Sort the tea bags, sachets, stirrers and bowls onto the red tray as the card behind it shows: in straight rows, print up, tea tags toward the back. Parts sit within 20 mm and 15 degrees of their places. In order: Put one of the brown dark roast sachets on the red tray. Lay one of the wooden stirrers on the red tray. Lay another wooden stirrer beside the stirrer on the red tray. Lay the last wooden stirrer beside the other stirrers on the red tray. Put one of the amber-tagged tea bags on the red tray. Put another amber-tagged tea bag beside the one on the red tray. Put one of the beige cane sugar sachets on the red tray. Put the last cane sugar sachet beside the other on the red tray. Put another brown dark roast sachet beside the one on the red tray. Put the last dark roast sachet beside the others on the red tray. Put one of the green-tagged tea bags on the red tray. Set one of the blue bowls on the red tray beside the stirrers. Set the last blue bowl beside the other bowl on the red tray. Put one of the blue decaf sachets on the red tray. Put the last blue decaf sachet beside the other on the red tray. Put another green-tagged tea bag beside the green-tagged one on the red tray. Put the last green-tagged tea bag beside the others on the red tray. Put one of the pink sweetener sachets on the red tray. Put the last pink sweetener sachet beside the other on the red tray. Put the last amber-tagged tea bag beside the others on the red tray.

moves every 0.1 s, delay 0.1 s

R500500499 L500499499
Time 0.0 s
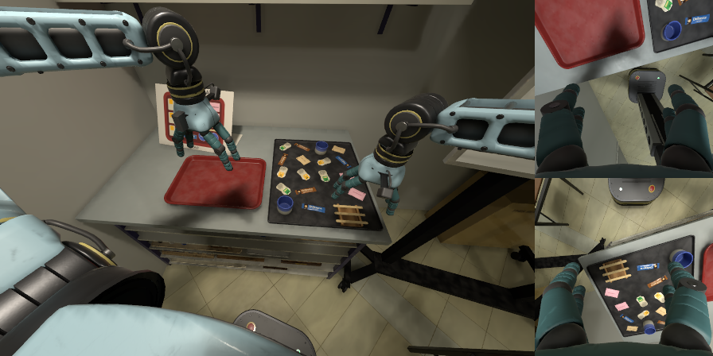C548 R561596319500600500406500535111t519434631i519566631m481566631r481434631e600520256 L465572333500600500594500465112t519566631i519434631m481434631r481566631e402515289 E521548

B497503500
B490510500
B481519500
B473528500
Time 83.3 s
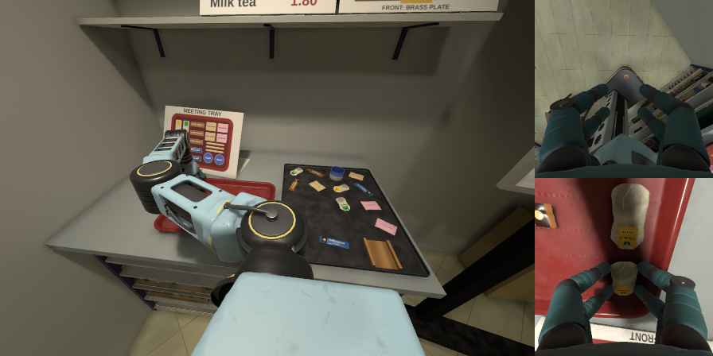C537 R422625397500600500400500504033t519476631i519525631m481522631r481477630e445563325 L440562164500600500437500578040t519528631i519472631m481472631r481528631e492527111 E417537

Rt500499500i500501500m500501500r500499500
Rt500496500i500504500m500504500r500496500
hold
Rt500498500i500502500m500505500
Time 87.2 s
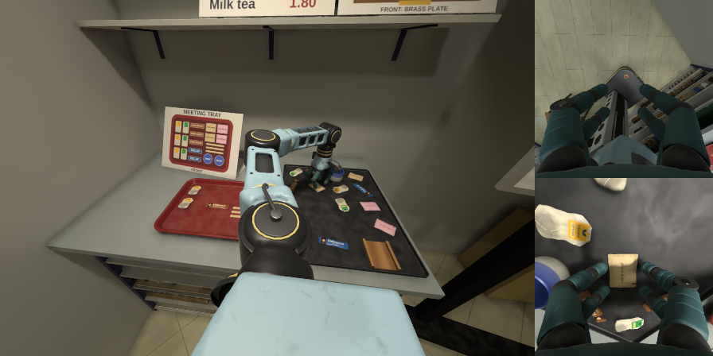C537 R555622406500600500415500447042t519471631i519529631m481529631r481471631e497559357 L440564164500600500437500578040t519528631i519472631m481472631r481528631e491527110 E417537

hold
R501506500
R502511500
R502512500
R501509499
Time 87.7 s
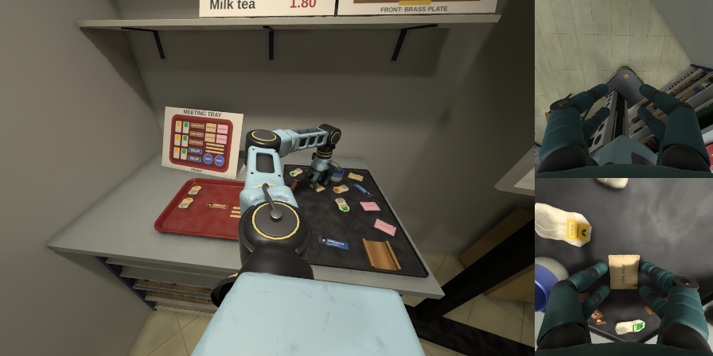C537 R555625406500600500415500447042t519471631i519529631m481529631r481471631e497559357 L440564164500600500437500578040t519528631i519472631m481472631r481528631e491527110 E417537

hold
hold
R500500499
Rt500505500i500495500m500495500r500505500
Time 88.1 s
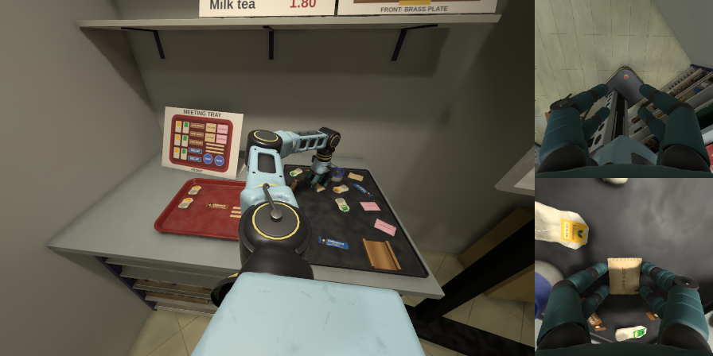C537 R555627406500600500415500447042t519471631i519529631m481529631r481471631e497559357 L440564164500600500437500578040t519528631i519472631m481472631r481528631e491527110 E417537

hold
Rm500495500r500505500
Rt500505500i500499500m500495500r500505500
Ri500501500m500501500r500500499
Rt500505500m500501500r500499500
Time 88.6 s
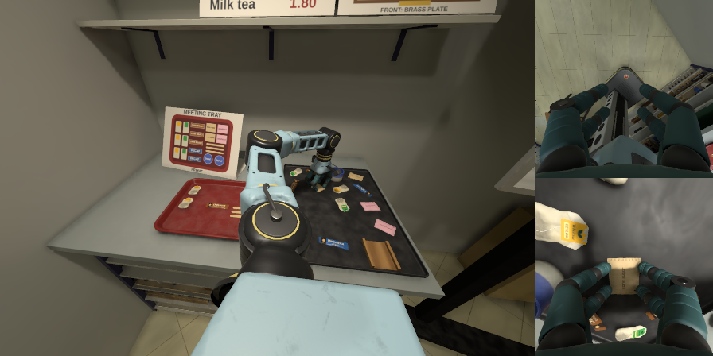C537 R555626406500600500415500447032t519479631i519527631m481526631r481475631e497559357 L440564164500600500437500578040t519528631i519472631m481472631r481528631e491527110 E417537

Rt500505500
Rt500505500
Rt500505500
Rt500505500
Rt500502499i500497499m500496499r500504499
Rt500504498i500492498m500492498r500508498
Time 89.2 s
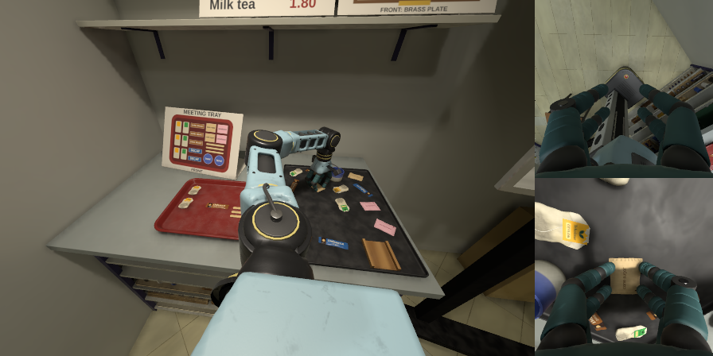C537 R555626406500600500415500447028t519482631i519526631m481525631r481475631e497559357 L440564164500600500437500578040t519528631i519472631m481472631r481528631e491527110 E417537

Rt500504498
R500497500
R500493500
R500487499
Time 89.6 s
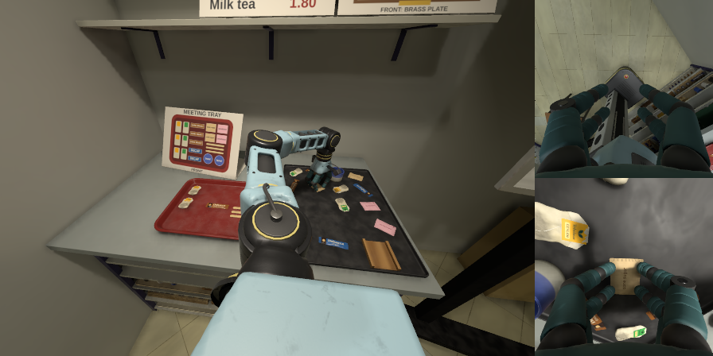C537 R555625406500600500415500447026t519482631i519524630m481523630r481479630e497559357 L440564164500600499437500578040t519528631i519472631m481472631r481528631e491527110 E417537

R500481499
R500476499
R500475499
R500481499
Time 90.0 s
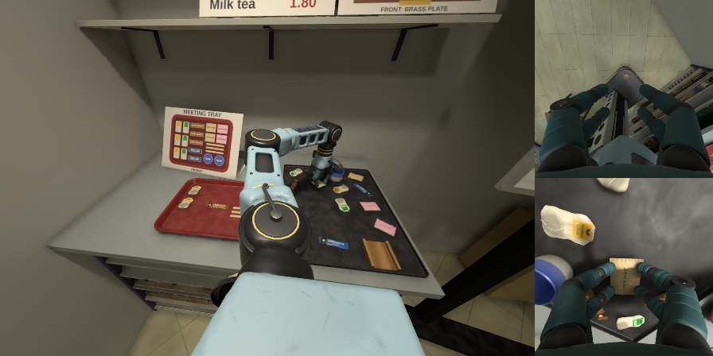C537 R555619406500600500415500448026t519482631i519524630m481522630r481479630e496558357 L440564164500600499437500578040t519528631i519472631m481472631r481528631e491527110 E417537

hold
hold
hold
hold
R488499495e486503499
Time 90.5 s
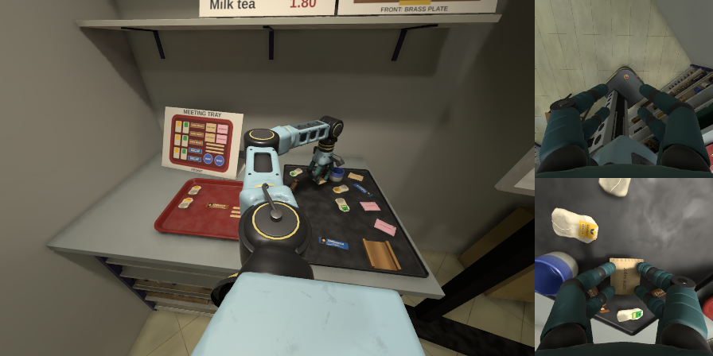C537 R555616406500600500415500447026t519482631i519524630m481522630r481480630e496558357 L440564164500600499437500578040t519528631i519472631m481472631r481528631e491527110 E417537

R473499492500498500500e471503497
R453499486500492500500e451503491
R438499482500485500500
R428499479499478500500
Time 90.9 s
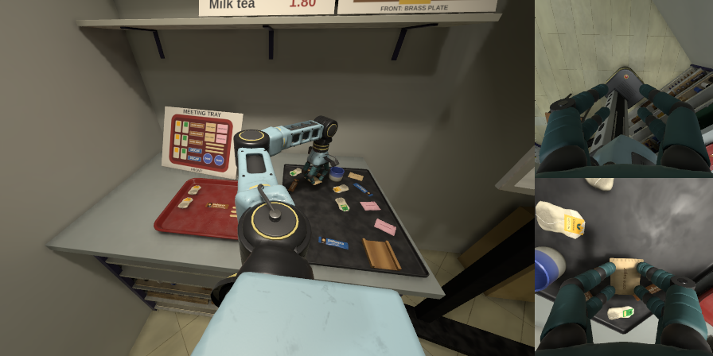C537 R545616403500600501418501443026t519482631i519524630m481522630r481480630e482558354 L440563164500600499437500578040t519528631i519472631m481472631r481528631e491527110 E417537

R425499478499474500500
R424499478499471500500
R424499478499469501500
R423499478499468501500e447500455
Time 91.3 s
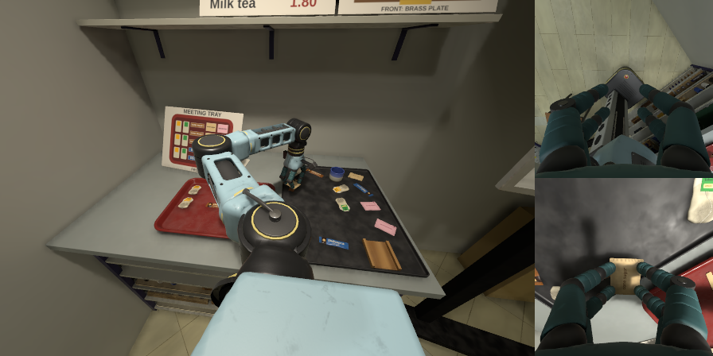C537 R516616395500600501443501418026t519482631i519524630m481522630r481480630e460557342 L440563164500600499437500578040t519528631i519472631m481472631r481528631e491527110 E417537

R424500478499469500500
R426501478499470500500
R429502479499472500500
R436505481499476501500
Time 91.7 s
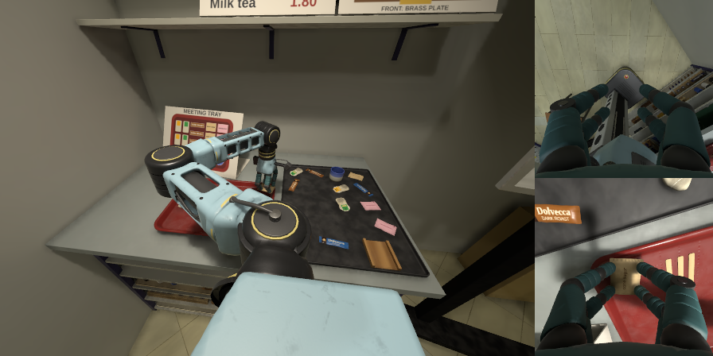C537 R494616388501600501471501404026t519482631i519524630m481522630r481480630e445558326 L440563164500600499437500578040t519528631i519472631m481472631r481528631e492527111 E417537

R445510484499481501500
R460516488499487501500
R473521492499491501500
R486521496
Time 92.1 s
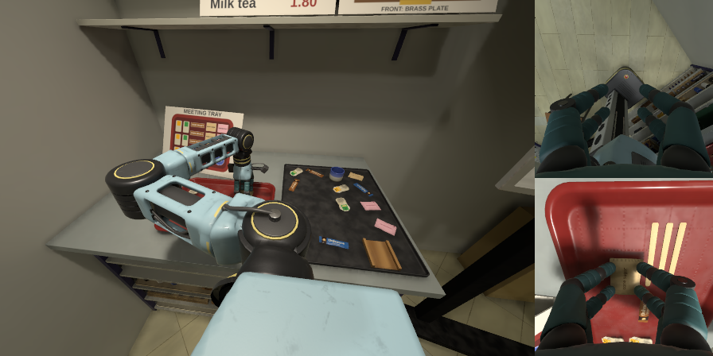C537 R475621383500600500493500400026t519482631i519524630m481522630r481480630e440559315 L440563164500600500437500578040t519528631i519472631m481472631r481528631e492527111 E417537

R494517498
R499511499
Ri500496499
R501502500t500501500i500497500m500498500r500501500
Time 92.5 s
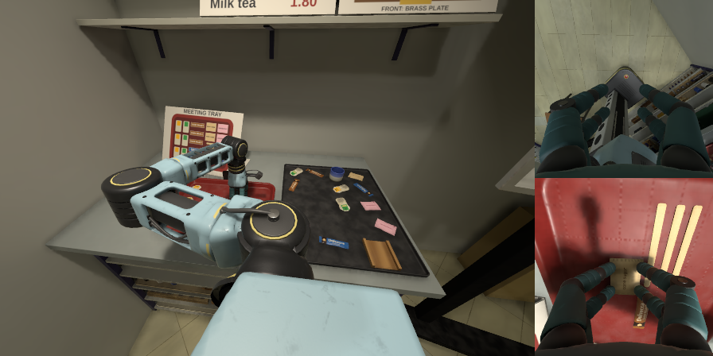C537 R473625382500600500495500400026t519482631i519524630m481522630r481480630e440561315 L440563164500600500437500578040t519528631i519472631m481472631r481528631e492527110 E417537

Rt500496500i500500501m500501500r500497500
Rt500493500i500502501m500503501r500495501
Rt500492500m500504501r500494501
Rr500496501
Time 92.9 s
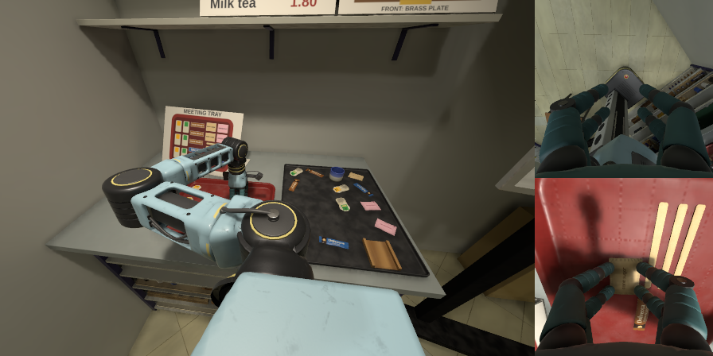C537 R473626382500600500495500400033t519476631i519525631m481524631r481476631e440561315 L440563164500600500437500578040t519528631i519472631m481472631r481528631e492527110 E417537

Rt500498500
hold
hold
R501487499t500497500i500503500m500503500r500497500
R501475499
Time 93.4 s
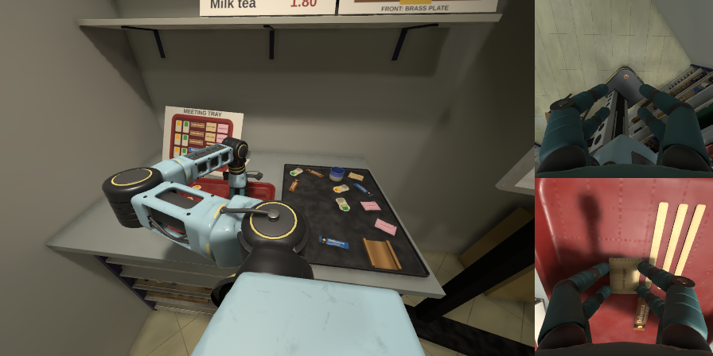C537 R473625382500600500495500400036t519473631i519526631m481526631r481474631e440560315 L440563164500600500437500578040t519528631i519472631m481472631r481528631e492527110 E417537

R501470500i500503500
R501474499
R501483500
hold
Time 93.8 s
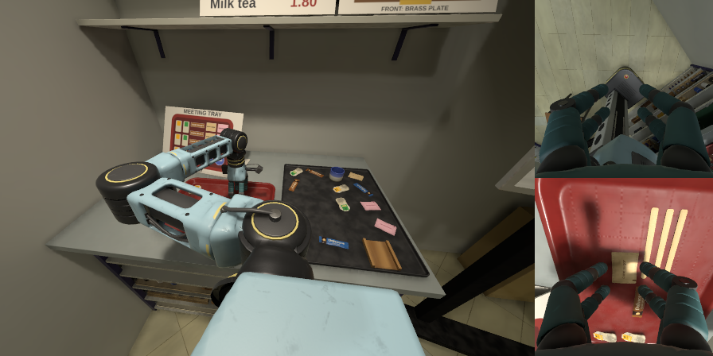C537 R473616382500600500495500400041t519471631i519529631m481528631r481471631e440557314 L440563164500600500437500578040t519528631i519472631m481472631r481528631e492527111 E417537

hold
hold
B499499500
B493495501
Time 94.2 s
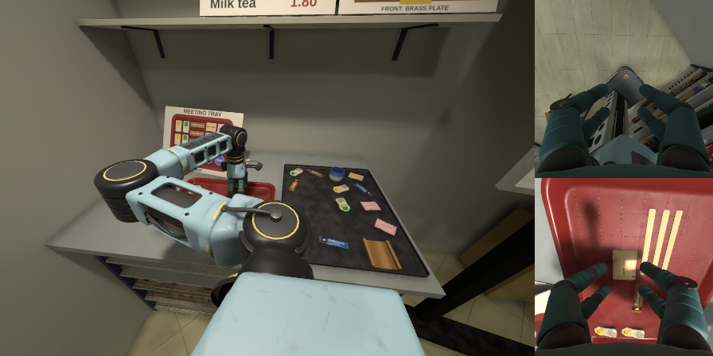C537 R473615383500600500495500400041t519471631i519529631m481529631r481471631e440556314 L440563164500600500437500578040t519528631i519472631m481472631r481528631e492527111 E417537

B482487501
B470478501
B461472501
B457468501
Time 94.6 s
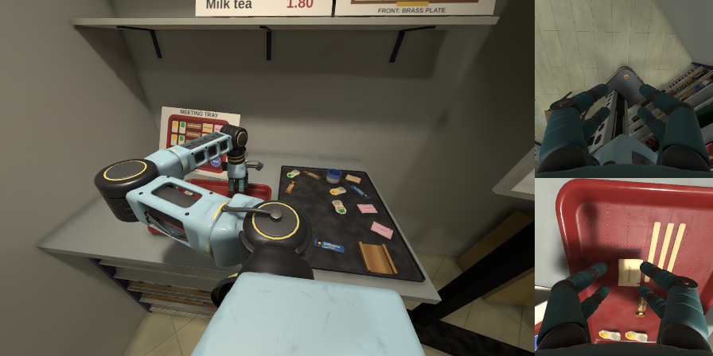C537 R474615383500600500495500400042t519471631i519529631m481529631r481471631e441556315 L441563164500600500437500578040t519528631i519472631m481472631r481528631e493527111 E417537

B456468501
B460471501
B467476501
B478484501
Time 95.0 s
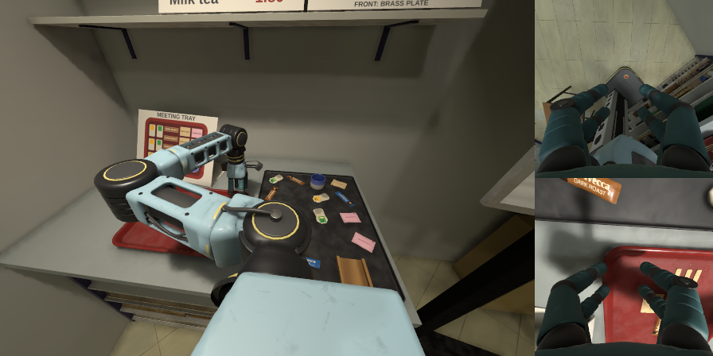C537 R473615382499600500495500400042t519471631i519529631m481529631r481471631e438556314 L440563164500600499437500577040t519528631i519472631m481472631r481528631e490527110 E417537

B490493501
hold
hold
hold
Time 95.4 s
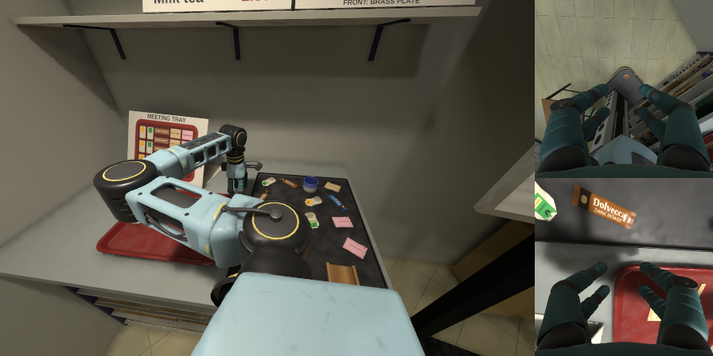C537 R473615382500600500495500400042t519471631i519529631m481529631r481471631e440556314 L440563164500600500437500578040t519528631i519472631m481472631r481528631e492527111 E417537

hold
hold
hold
hold
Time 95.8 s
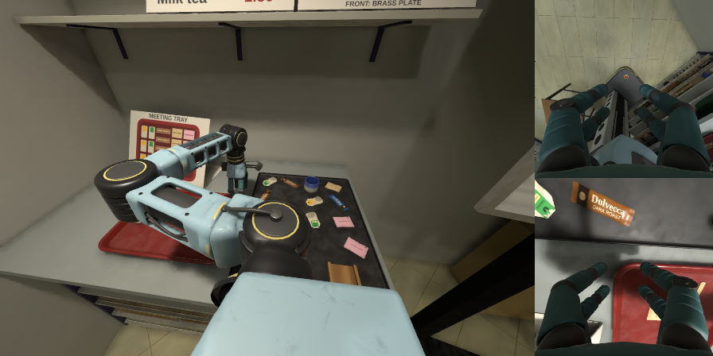C537 R473615382500600500495500400042t519471631i519529631m481529631r481471631e439556314 L440563164500600500437500578040t519528631i519472631m481472631r481528631e491527110 E417537

R504490500
R512481502
R530478506500503500500
R549482510500505500500
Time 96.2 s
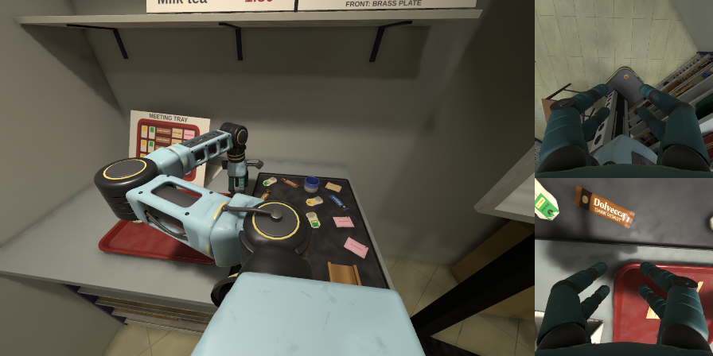C537 R477610383500600500494500400042t519471631i519529631m481529631r481471631e441554317 L440563164500600500437500578040t519528631i519472631m481472631r481528631e492527111 E417537

R563489513500508500500
R569494514500509500500
R572497514500510500500
R572499514500510499500
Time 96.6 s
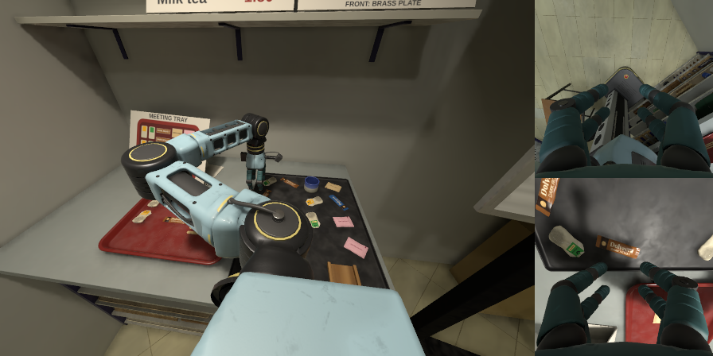C537 R496608388499600500486500401042t519471631i519529631m481529631r481471631e450552331 L440563164500600500437500578040t519528631i519472631m481472631r481528631e492527110 E417537

R573500514500511499500
R572500514500511499500
R572500514501512499500
R572500514501512499500
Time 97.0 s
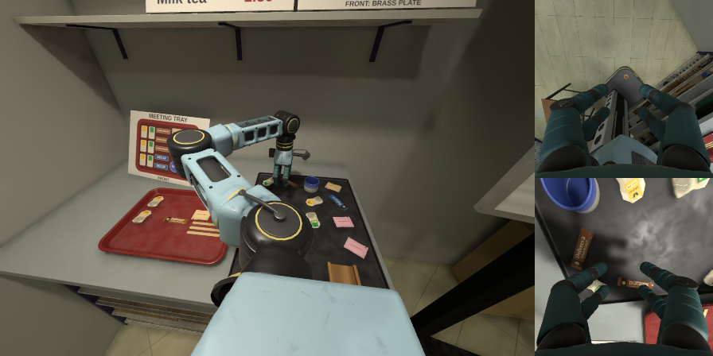C537 R524608394500600499471499404042t519471631i519529631m481529631r481471631e465552346 L440563164500600500437500578040t519528631i519472631m481472631r481528631e491527110 E417537

R573499514501512500500
R573499514501511500500
R573501514501511500500
R572504514501511499500
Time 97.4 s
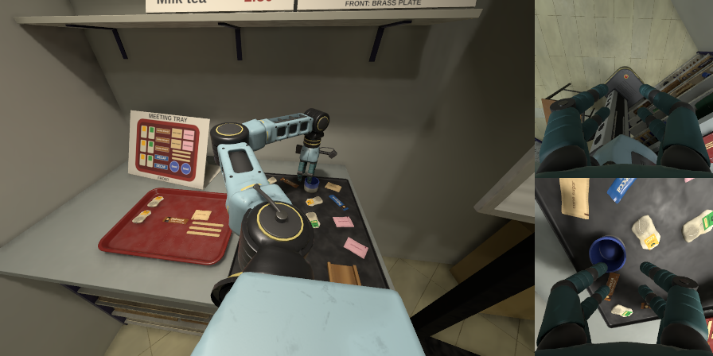C537 R548608399499600499459498409042t519471631i519529631m481529631r481471631e487553355 L440563164500600500437500578040t519528631i519472631m481472631r481528631e491527110 E417537

R567510513502510499500
R560517511502508499500
R543525508502506499500
R527530505502504499500
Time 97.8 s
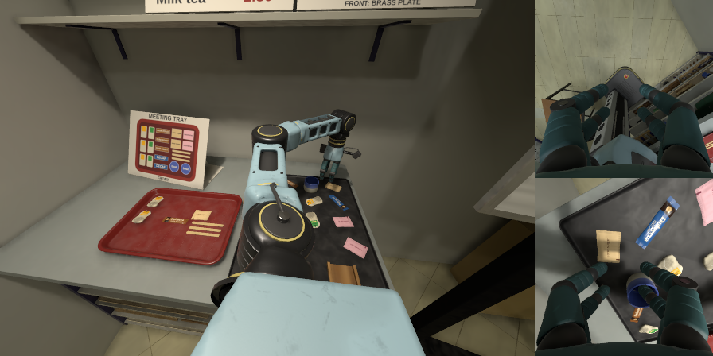C537 R569613403499600499449498414042t519471631i519529631m481529631r481471631e509557357 L440563164500600500437500578040t519528631i519472631m481472631r481528631e491527110 E417537

R512528503502503499500
R504521502
R500512501
hold
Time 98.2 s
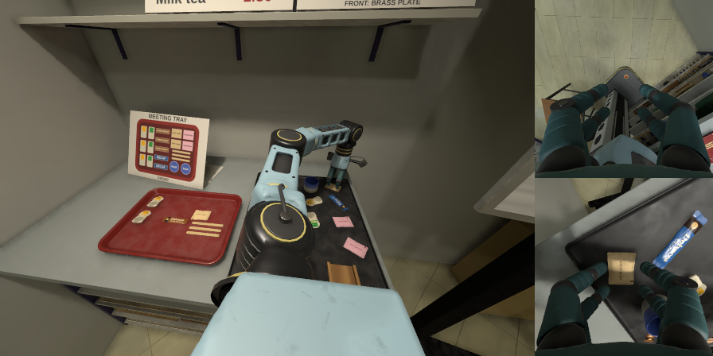C537 R572621404500600500447500415042t519471631i519529631m481529631r481471631e513558357 L440563164500600500437500578040t519528631i519472631m481472631r481528631e491527110 E417537

hold
hold
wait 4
R500499498
hold
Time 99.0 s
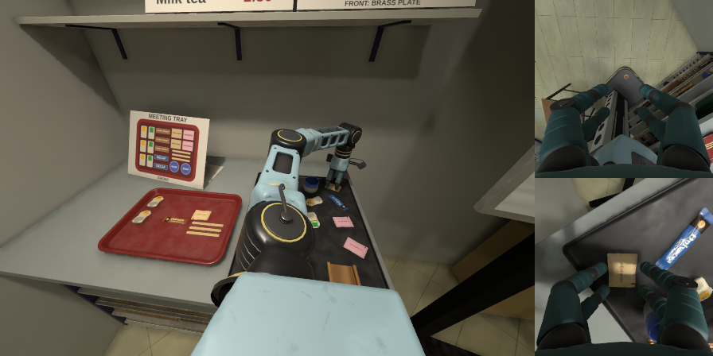C537 R572622404500600500447500415042t519471631i519529631m481529631r481471631e512558357 L440563164500600500437500578040t519528631i519472631m481472631r481528631e491527110 E417537

hold
hold
R501500501500502500500
R503502503500504500500
R503507502
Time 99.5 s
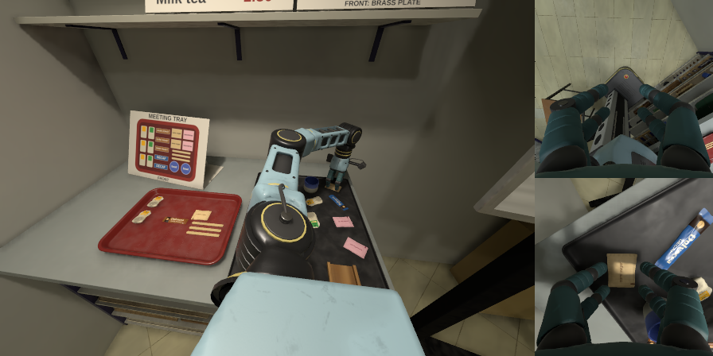C537 R572622404500600500446500416042t519471631i519529631m481529631r481471631e513559357 L440563164500600500437500578040t519528631i519472631m481472631r481528631e491527110 E417537

R501511501
R500511500
R500508500
R500504499
